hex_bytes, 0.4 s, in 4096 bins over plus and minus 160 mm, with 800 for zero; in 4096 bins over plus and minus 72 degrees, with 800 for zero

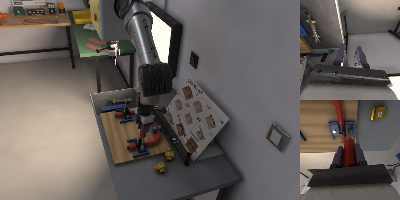R 14 801 873, -1 100 -1, 47 0 -88, 29. L -218 786 1530, 0 100 -1, -9 1 100, 28. Base. Camera 993, 3 58 81, 100 -6 0

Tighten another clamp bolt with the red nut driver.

8157FB7F380C7FFD78FFF800800800800800800B48800800800
